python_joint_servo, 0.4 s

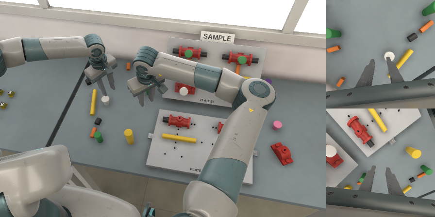R joints 87 23 -84 106 -97 88 39, 586 -23 145, 11 11 -99, -69 72 0, 33. L joints 97 30 -111 89 97 -73 -66, 667 176 71, 0 -1 -100, -84 54 -1, 37. Torso joints 722. Base. Camera 14 -218 964, 55 12 -83, 18 -98 -2
right.servo_j([1.527, 0.408, -1.470, 1.854, -1.691, 1.541, 0.680])
right.gripper.move(0.033)
left.servo_j([1.700, 0.526, -1.931, 1.546, 1.691, -1.271, -1.159])
left.gripper.move(0.037)
torso.move(0.722)
base.move(0.000, 0.000, 0.000)

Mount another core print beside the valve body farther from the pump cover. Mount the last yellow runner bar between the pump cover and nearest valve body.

right.servo_j([1.529, 0.144, -1.485, 1.698, -1.779, 1.547, 1.006])
left.servo_j([1.684, 0.600, -1.929, 1.383, 1.720, -1.295, -1.543])
